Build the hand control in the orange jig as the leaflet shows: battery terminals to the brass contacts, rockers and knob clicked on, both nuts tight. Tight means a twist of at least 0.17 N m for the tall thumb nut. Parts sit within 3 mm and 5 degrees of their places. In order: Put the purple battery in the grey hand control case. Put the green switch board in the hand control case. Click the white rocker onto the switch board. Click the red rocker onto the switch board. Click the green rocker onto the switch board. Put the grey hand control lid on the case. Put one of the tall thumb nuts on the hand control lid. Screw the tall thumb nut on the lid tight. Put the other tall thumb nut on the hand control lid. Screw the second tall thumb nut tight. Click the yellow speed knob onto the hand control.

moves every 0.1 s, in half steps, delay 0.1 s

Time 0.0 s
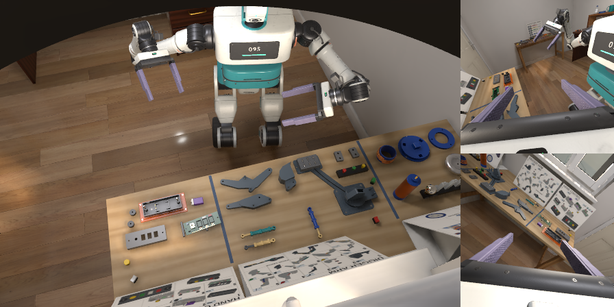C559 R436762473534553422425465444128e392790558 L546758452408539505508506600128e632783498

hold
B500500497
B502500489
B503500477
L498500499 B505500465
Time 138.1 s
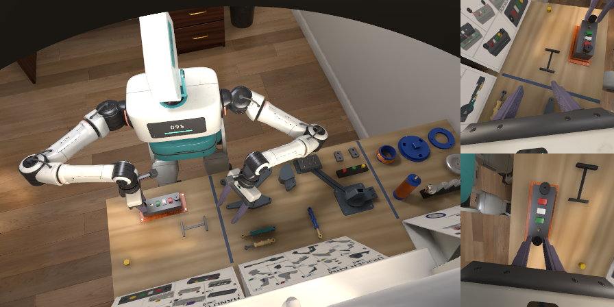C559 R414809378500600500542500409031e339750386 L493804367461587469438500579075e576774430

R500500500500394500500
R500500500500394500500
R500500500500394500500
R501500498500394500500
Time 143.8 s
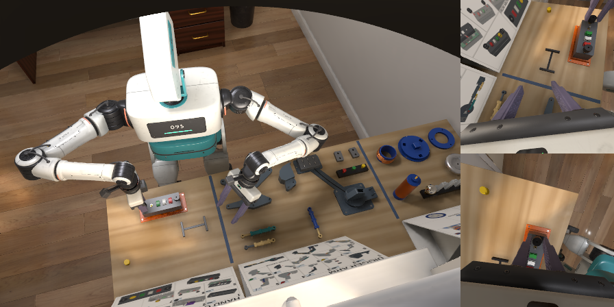C559 R414810378500600500454500589031e339742387 L493804367461587469438500579075e576774430

R500500500500396500500
R500500500500394500500
R500500500500394500500e500502500
R500500500500394500500
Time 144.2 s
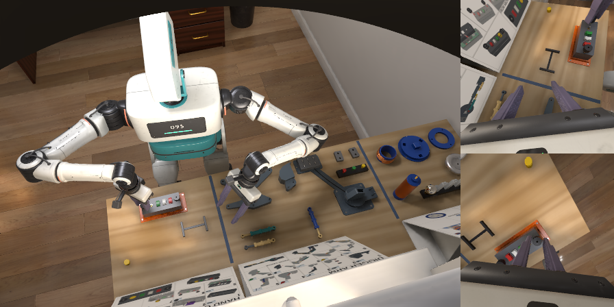C559 R414810378500600500404500529031e339744387 L493804367461587469438500579075e576774430

R500500500500394500500
R500500500500394500500
R500500500500394500500
R500500500500394500500e498506499
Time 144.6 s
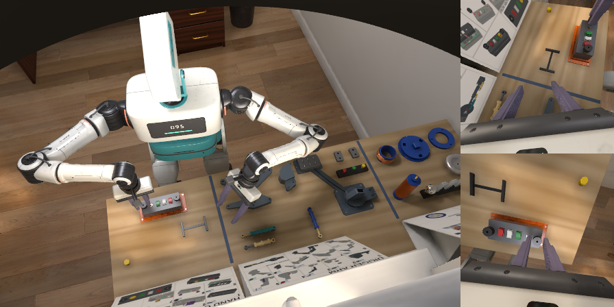C559 R414809378500600500412500452031e339747386 L493804367461587469438500579075e576774430

R500500500500394500500
R500500500500394500500
R500500500500394500500
R500500500500394500500e500502500
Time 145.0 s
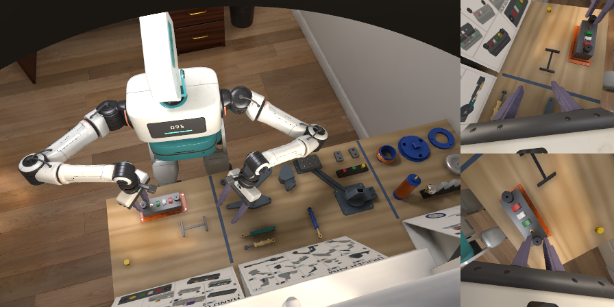C559 R414809378500600500474500403031e340749386 L493804367461587469438500579075e576774430

R500500500500394500500
R500500500500394500500
R500502500500394500500
R500500500500394500500
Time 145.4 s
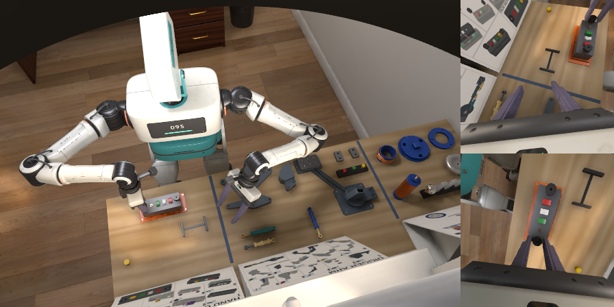C559 R414810378500600500551500414031e340750386 L493804367461587469438500579075e576774430

R500500500502394501500e501504498
R500500500500394500500
R500500500500394500500
R498500499500394500500
